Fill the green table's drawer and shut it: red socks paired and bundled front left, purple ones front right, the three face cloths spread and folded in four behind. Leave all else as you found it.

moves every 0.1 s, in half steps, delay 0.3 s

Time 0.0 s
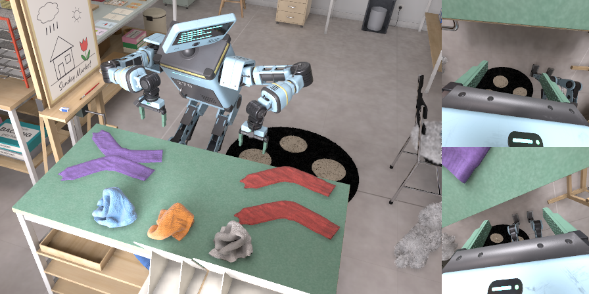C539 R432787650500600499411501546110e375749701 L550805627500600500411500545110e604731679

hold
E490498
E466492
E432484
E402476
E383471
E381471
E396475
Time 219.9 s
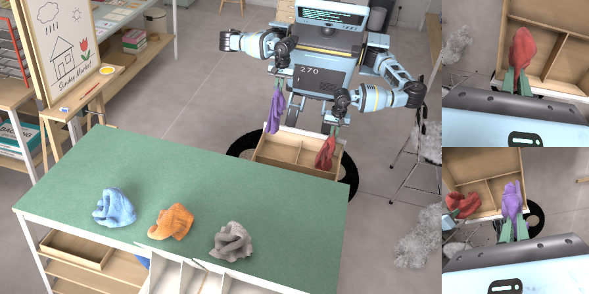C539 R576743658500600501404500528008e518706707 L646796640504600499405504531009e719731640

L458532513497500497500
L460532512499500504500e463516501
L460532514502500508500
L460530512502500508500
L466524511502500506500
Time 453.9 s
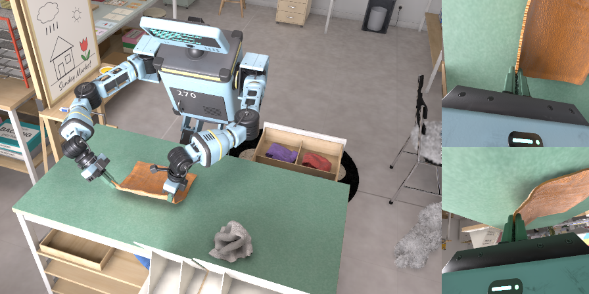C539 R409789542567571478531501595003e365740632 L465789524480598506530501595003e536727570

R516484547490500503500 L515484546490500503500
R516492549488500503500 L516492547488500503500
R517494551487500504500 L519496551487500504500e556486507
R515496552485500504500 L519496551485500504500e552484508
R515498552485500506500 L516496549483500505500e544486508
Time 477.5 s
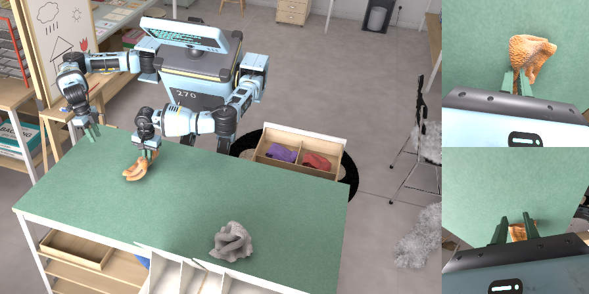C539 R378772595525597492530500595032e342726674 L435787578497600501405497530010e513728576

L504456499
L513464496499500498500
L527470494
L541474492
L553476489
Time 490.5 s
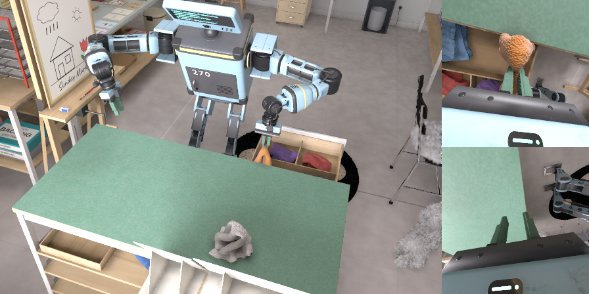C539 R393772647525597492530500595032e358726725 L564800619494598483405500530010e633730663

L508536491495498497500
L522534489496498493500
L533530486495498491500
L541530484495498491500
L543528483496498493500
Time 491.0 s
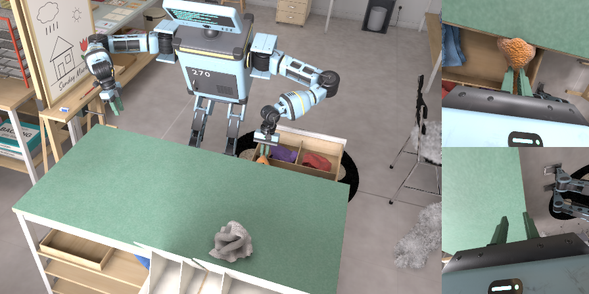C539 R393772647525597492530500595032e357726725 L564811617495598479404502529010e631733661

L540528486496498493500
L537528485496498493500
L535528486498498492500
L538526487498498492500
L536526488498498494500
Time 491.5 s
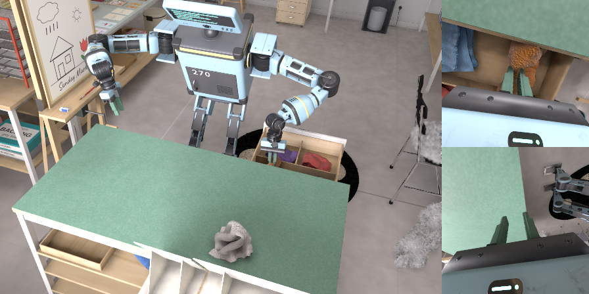C539 R393772647525597492530500595032e358726725 L575819613503597475405510528010e632734663

L536528488498498494500
L538528487
L537530489499500496500
L531530491
L521526492
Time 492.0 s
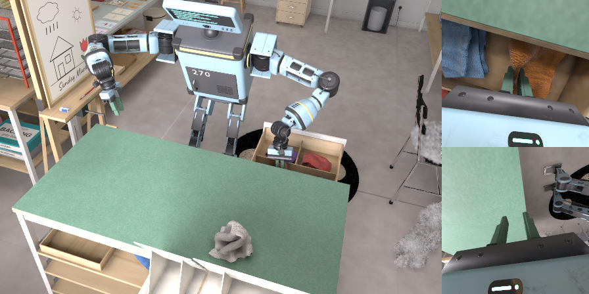C539 R393772647525597492530500595032e358726725 L585827609509596474405516526010e633735663

L513522494
L505512496
hold
L500500500499498498500
hold
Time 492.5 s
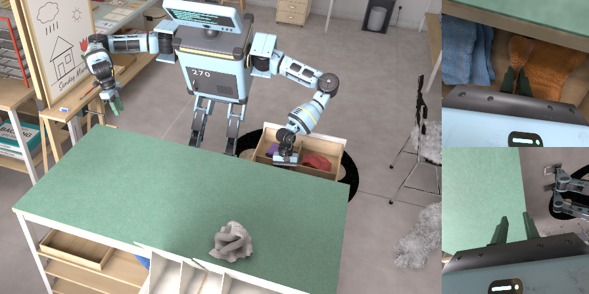C539 R393772647525597492530500595032e358726725 L592834607510596474405517527010e633737663

L500502500
hold
L500502500500500500510
hold
L502500499500500500523
L504492499
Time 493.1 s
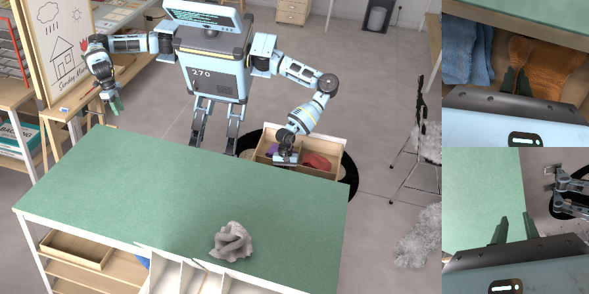C539 R393772647525597492530500595032e357726725 L591834607510596474405517526010e632737663

L504480501500500500506
L504466505501500502500
L502454508501502504500
L502448508502502506500
L501448510502502508500
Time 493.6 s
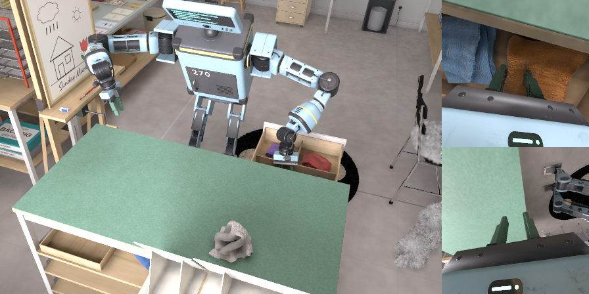C539 R393772647525597492530500595032e357726725 L592831608510596474405517526039e633736664

L500448508502502508500
L502446506504502507500
L501448504506502505500
L501448502506502505500
L501448502506502505500
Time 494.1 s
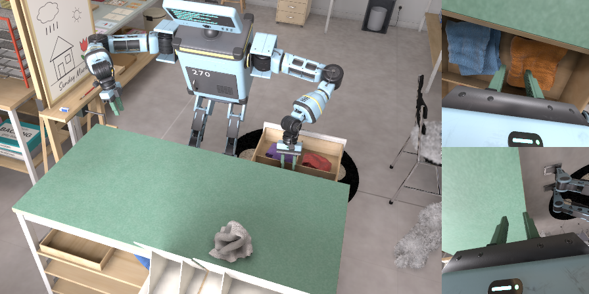C539 R393772647525597492530500595032e358726725 L592817610503597475405510528039e638730672

L502448501506502505500
L502448501506500505500
L502446501506500505500
L502456501506502505500
L504466499
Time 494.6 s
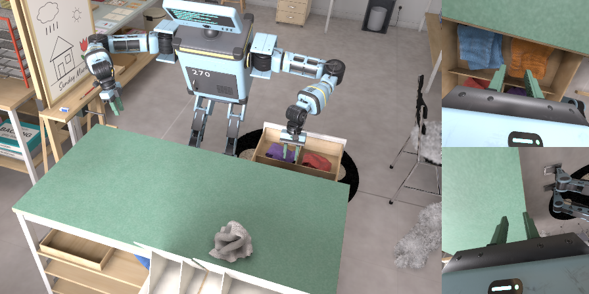C539 R393772647525597492530500595032e358726725 L593803610499598480405505530039e640727677

L502480499501500502500
L500492500501500502500
hold
hold
hold
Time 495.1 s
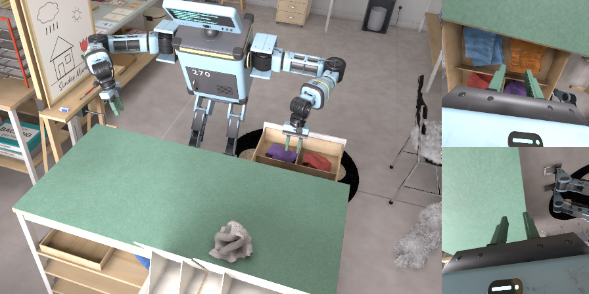C539 R393772647525597492530500595032e358726725 L593792610495598483405500530039e641725680

hold
L500502500
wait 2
L498500499
L486492487
L470484475500498500500
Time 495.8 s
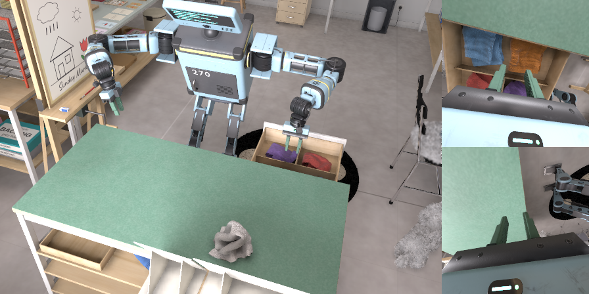C539 R393772647525597492530500595032e358726725 L593793610494598483405500530039e641725680

L450474463
L434466452498496501500
L428466446e463502421
L428470446498498501500e457494423
L430470443498496499500
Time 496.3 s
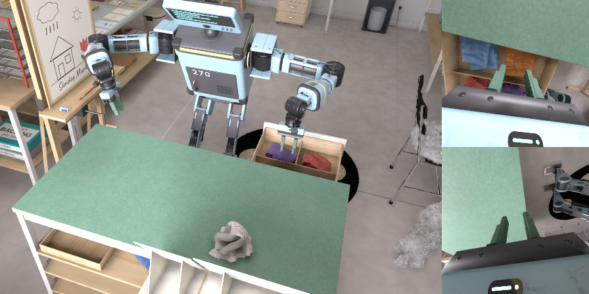C539 R393772647525597492530500595032e358726725 L587789605494598483404500530039e638727673

L428478446498496501500
L428484446496498501500
L428488446496498501500
L428492444496498501500
L427496442494498502500
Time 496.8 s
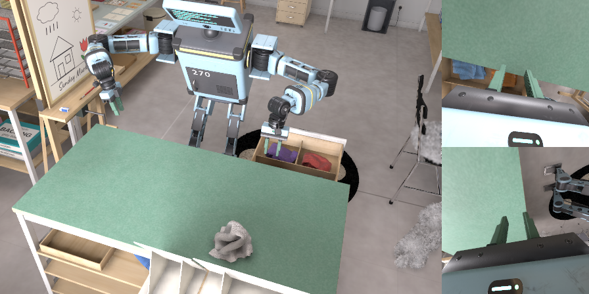C539 R393772647525597492530500595032e357726725 L565781588495598481403500526039e625727652

L427496442490498503500
L428496444490498503500
L425498443492498502500e427496457
L425498441492498502500
L425496443490498503500
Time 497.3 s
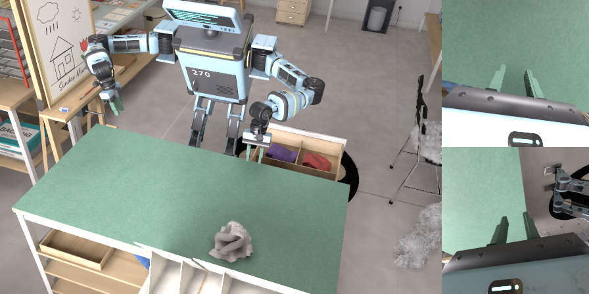C539 R393772647525597492530500595032e357726725 L547779574494597476403500524039e608728636

L428500444490498503500
L443500454492498502500
L460498468
L480498483
L494500493498500501500
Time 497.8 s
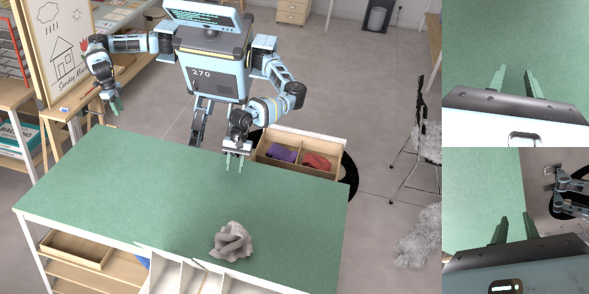C539 R393772647525597492530500595032e358726725 L525779556493595469402500522039e587728626

hold
hold
B501500500
B508500500
L500500500 B520500500
B534500500
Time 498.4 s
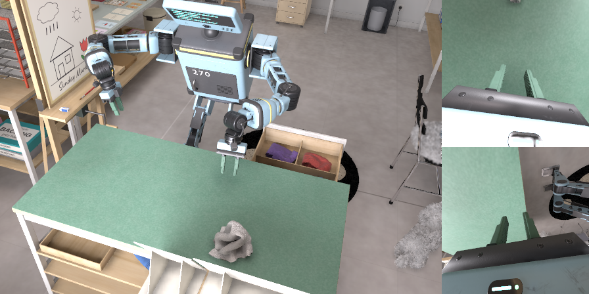C539 R393772647525597492530500595032e358726725 L521779553493594467402500522039e580728624

B546500500
B555500501
B559500501
B559500500
B556500500
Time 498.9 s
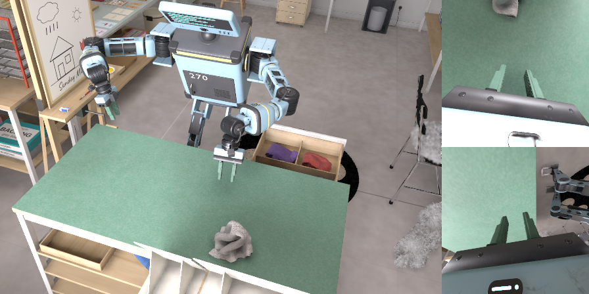C539 R390772634525597492530500595032e354726712 L517779540493594467402500522039e576728611

B549500501
B539500501
B527500500
B513500500
hold
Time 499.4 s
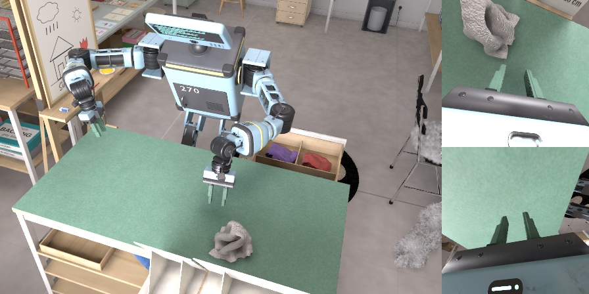C539 R381773603525597493530500596032e345726682 L509779509493594467402500522039e568728581

hold
hold
hold
hold
hold
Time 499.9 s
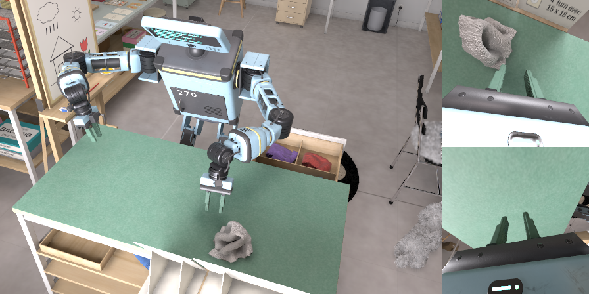C539 R379772596525597492530500596032e343726675 L507779503493594467402500522039e566728574

hold
L498506492498496499500
L495512483495494495500
L493520475491490492500
L493524467489486491497
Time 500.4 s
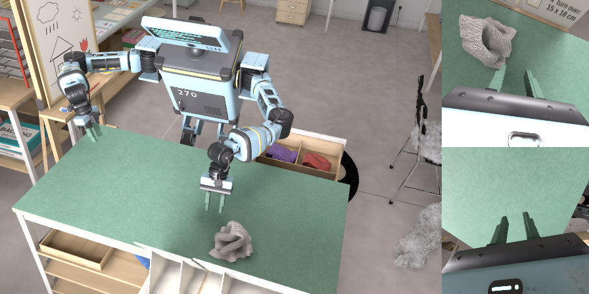C539 R379772596525597492530500596032e343726675 L507779503493594467402500521039e566728574

L492526465488486489500
L492526465488484489500
L492526465487484489500
L492526465487486489497
L492526465488486489500
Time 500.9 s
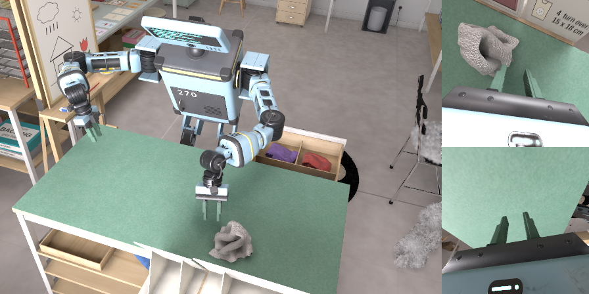C539 R379772596525597492530500596032e343726675 L506784496502592460401508512036e557730572

L492526465489486491500
L492520473491488492500
L495514481492492494500
L497508490495496497500
hold
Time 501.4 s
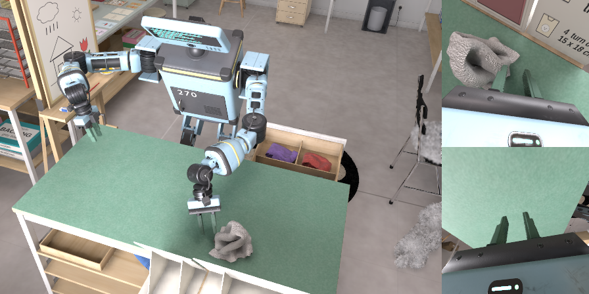C539 R379772596525597492530500596032e343726675 L504791485519585451402519495033e540734572

hold
hold
hold
L501498502
hold
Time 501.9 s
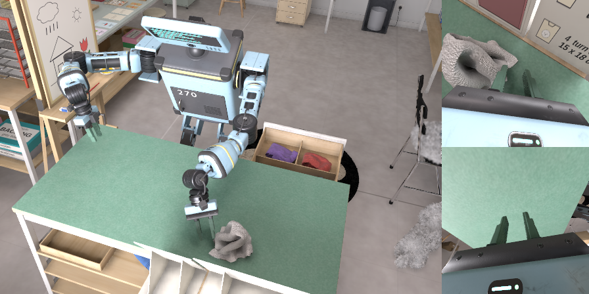C539 R379772596525597492530500596032e343726675 L503793483523583449403522491033e533736573

hold
L500498500
hold
L500500500
L499504498
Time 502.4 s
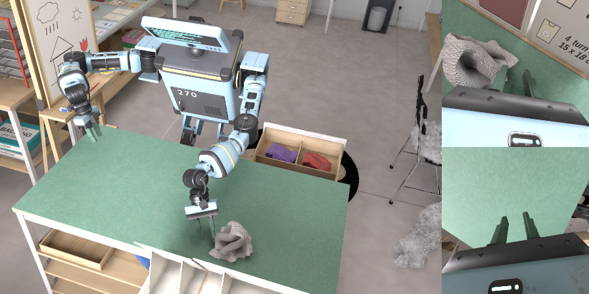C539 R379772596525597492530500596032e343726675 L503793483523583449403522491033e534736573

L501508496498500499500
L504514493496500499500
L507522488494500500500
L506524484492500500500
L504526484492500500500
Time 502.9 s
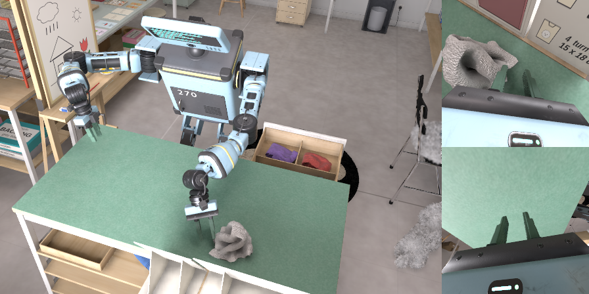C539 R379772596525597492530500596032e343726675 L503794483524582448403522491033e533736573

L504522486494500500500
L504516491496500501500
L503510495
L501504498498500501500
hold
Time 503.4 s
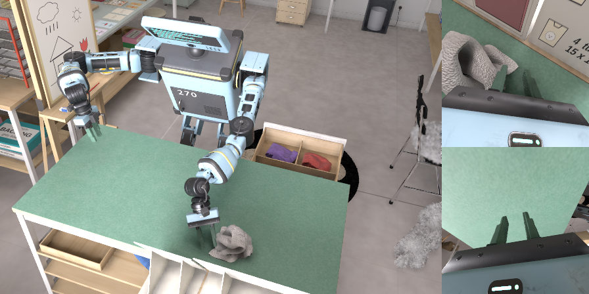C539 R379772596525597492530500596032e343726675 L505800479524579443403522489033e531740574

hold
L500500500
L500502500
L500504500
L500506500
L500506500
L500504500
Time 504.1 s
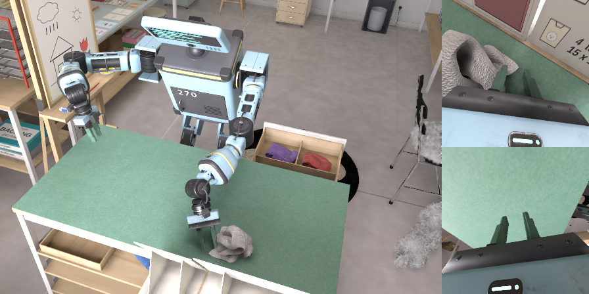C539 R379772596525597492530500596032e343726675 L505801478523578442403521489033e530741575

L500504500
L500506500
L498506501
L500504500500500500493
L504502501
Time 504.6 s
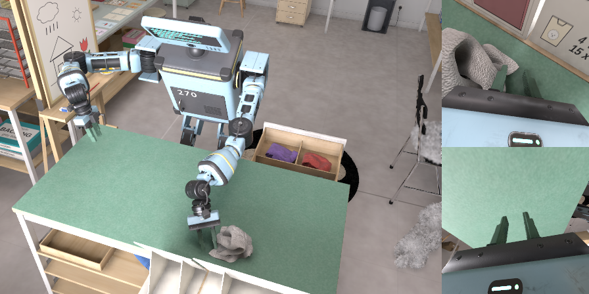C539 R379772596525597492530500596032e343726675 L505803478524578442403521489033e530742575

L506502500500500500493
L506502500
L506500500500500500494
L506500500
L506500500500500500495
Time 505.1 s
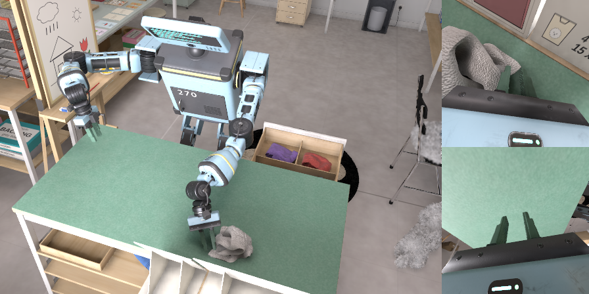C539 R379772596525597492530500596032e343726675 L506803478524578442403521489020e530743575

L506502500
L506502500500500500495
L506502500
L504504501
hold
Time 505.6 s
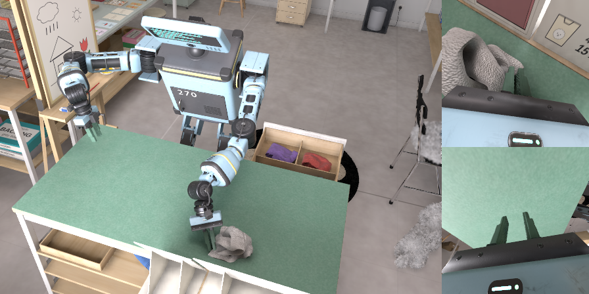C539 R379772596525597492530500596032e343726675 L508803478524578442403521489007e533742574

hold
hold
L502506499
hold
hold
hold
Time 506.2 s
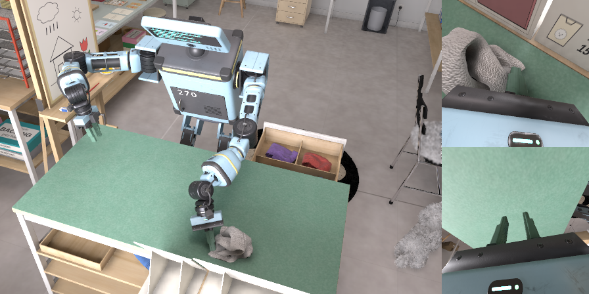C539 R379772596525597492530500596032e343726675 L508804478524578442403521489000e534742574

L501506504
L498506507
L495506512
L493506519
L490506522
L490504524
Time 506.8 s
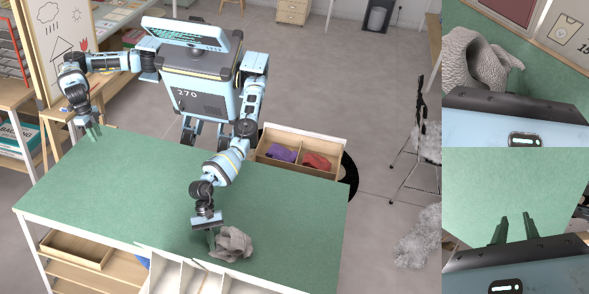C539 R379772596525597492530500596032e343726675 L508804479524578442403521489000e535742574

L487504527
L487506529
L485506529
L487504529
L487506527
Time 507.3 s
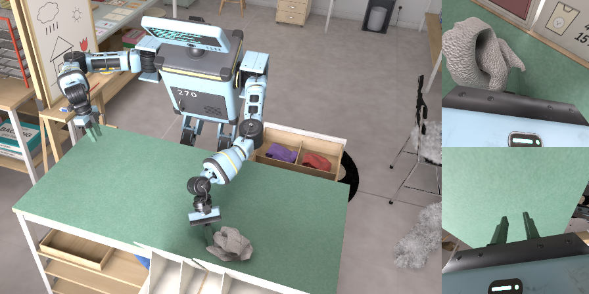C539 R379772596525597492530500596032e343726675 L506804485524578442403521489000e541742573

L488506524
L491506519
L496506514
L496506509
hold
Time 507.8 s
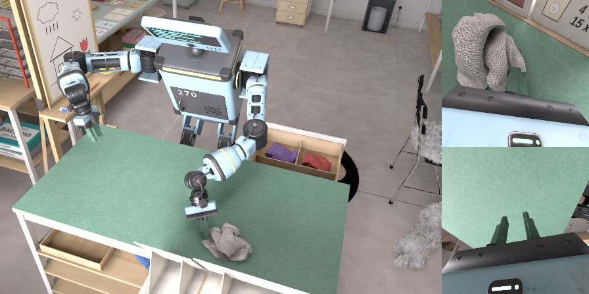C539 R379772596525597492530500596032e343726675 L502804491524578442403521489000e544742573

hold
hold
L497498505502500501500
L495488510507502502508
L495478510512502505500
L494470508514504506513
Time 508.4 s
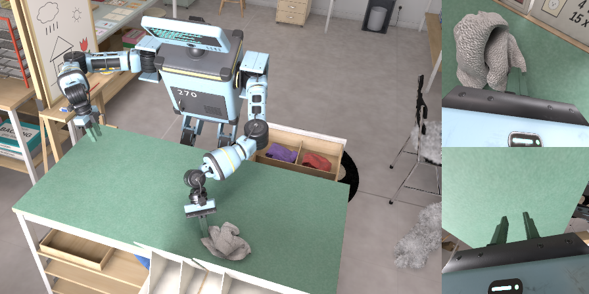C539 R379772596525597492530500596032e343726675 L502804494524578442403521489000e545742573

L493470506519504507500
L493474506524506510512
L493476504526506511500
L496478501524506512506
L496484501520506511500
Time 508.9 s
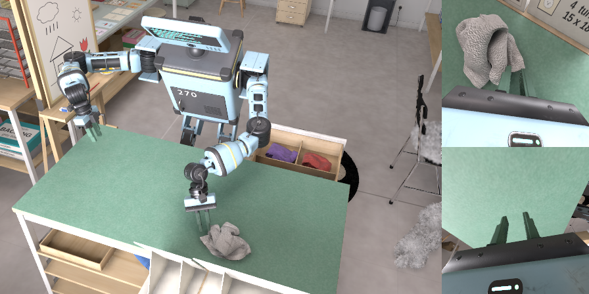C539 R379772596525597492530500596032e343726675 L500797496517586453402517494025e546739572

L496492499514504506500
L498496499509502502500
L500498500502500501500
hold
hold
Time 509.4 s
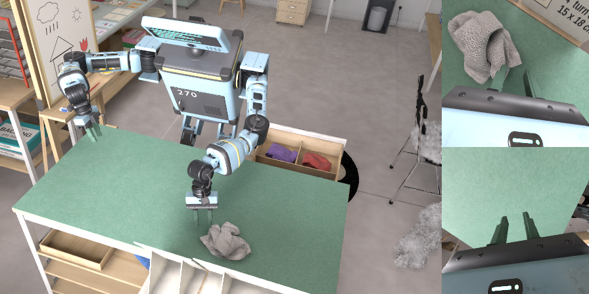C539 R379772596525597492530500596032e343726675 L498793496508595469400508501036e543736572

hold
hold
L499506498502502499500
L498514494502504499500
L495522491502508499500
L495526489502510499500
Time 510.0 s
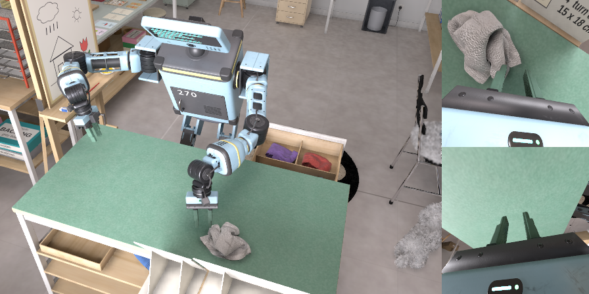C539 R379772596525597492530500596032e343726675 L499793496507595469400508501036e543736572

L495526489502512499500
L495524489504512499500
L497522490502508499500
L496516495502506499500
L499508496
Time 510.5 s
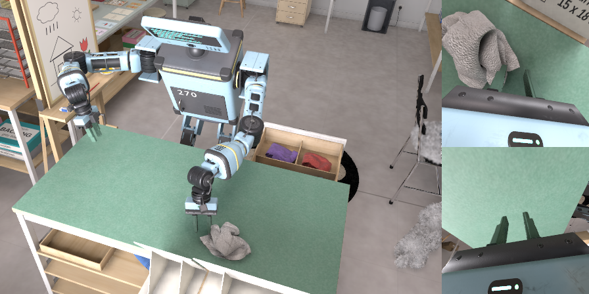C539 R379772596525597492530500596032e343726675 L498798494506595470401508508036e538738573

hold
hold
hold
hold
hold
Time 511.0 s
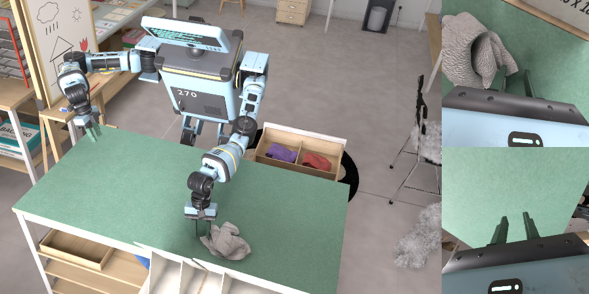C539 R379772596525597492530500596032e343726675 L497802492504596472401509514036e532739574

hold
L500504500
L500506500
L500508500
L500508500
L498508501
L498506501
